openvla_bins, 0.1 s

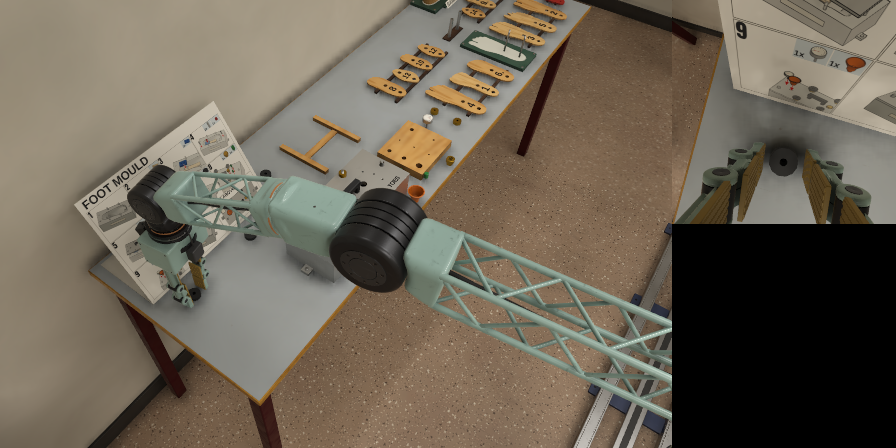R -339 154 1347, 0 62 78, 47 -69 55, 45. Base. Camera 1187, 1 -62 -79

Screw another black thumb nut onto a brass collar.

128 128 128 128 128 128 65 128 128 128
